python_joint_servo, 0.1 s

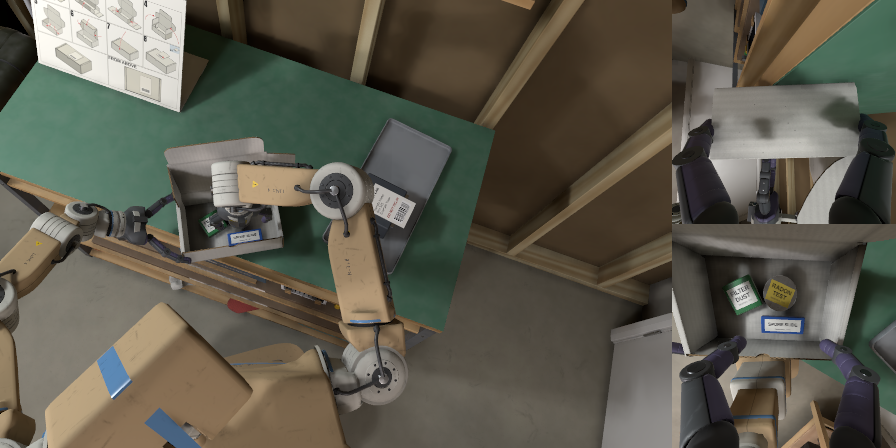R joints 113 9 -117 89 -67 16 -96, 438 -134 114, 9 -1 -100, -7 -100 0, 87, tips 0 -53 146, 0 51 147. L joints 78 14 -112 52 -15 45 -30, 486 3 42, -7 -84 -53, 100 -8 0, 126, tips 0 85 138, 0 -83 140. Torso joints 490. Base. Camera -7 -122 1230, 32 -18 -93, -28 -96 9
right.servo_j([1.967, 0.152, -2.034, 1.559, -1.161, 0.280, -1.668])
right.gripper.move(0.087)
right.move_thumb(0.000, -0.053, 0.146)
right.move_index(0.000, 0.051, 0.147)
left.servo_j([1.366, 0.242, -1.960, 0.915, -0.261, 0.791, -0.530])
left.gripper.move(0.126)
left.move_thumb(0.000, 0.085, 0.138)
left.move_index(0.000, -0.083, 0.140)
torso.move(0.490)
base.move(0.000, 0.000, 0.000)

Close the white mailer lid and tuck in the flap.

right.servo_j([1.967, 0.247, -1.999, 1.542, -1.158, 0.379, -1.665])
right.gripper.move(0.070)
right.move_thumb(0.000, -0.041, 0.146)
right.move_index(0.000, 0.039, 0.147)
left.servo_j([1.366, 0.241, -1.959, 0.916, -0.260, 0.789, -0.531])
left.move_thumb(0.000, 0.064, 0.146)
left.move_index(0.000, -0.049, 0.150)
